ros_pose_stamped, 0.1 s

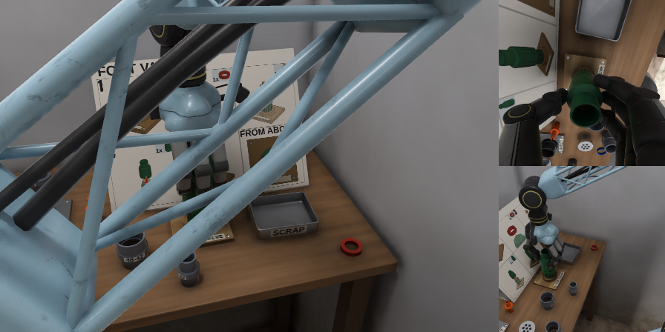R 583 215 126, 0 0 -100, -52 -86 0, 51, tips 0 -34 175, 30 26 176, 0 41 178, -30 25 176. Camera 163 -248 548, 65 53 -55, 63 -78 0
pose: {position: {x: 0.5828, y: 0.2153, z: 0.1257}, orientation: {x: 0.963, y: -0.268, z: 0.001, w: 0.001}}
gripper: {position: 0.0512}
thumb: {thumb_x: 0.0000, thumb_y: -0.0336, thumb_z: 0.1752}
index: {index_x: 0.0303, index_y: 0.0260, index_z: 0.1765}
middle: {middle_x: 0.0000, middle_y: 0.0409, middle_z: 0.1780}
ring: {ring_x: -0.0303, ring_y: 0.0255, ring_z: 0.1762}

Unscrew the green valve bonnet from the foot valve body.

pose: {position: {x: 0.5833, y: 0.2134, z: 0.1265}, orientation: {x: 0.961, y: -0.277, z: 0.001, w: 0.002}}
gripper: {position: 0.0508}
thumb: {thumb_x: 0.0000, thumb_y: -0.0345, thumb_z: 0.1751}
index: {index_x: 0.0303, index_y: 0.0269, index_z: 0.1764}
middle: {middle_x: 0.0000, middle_y: 0.0414, middle_z: 0.1785}
ring: {ring_x: -0.0303, ring_y: 0.0264, ring_z: 0.1762}
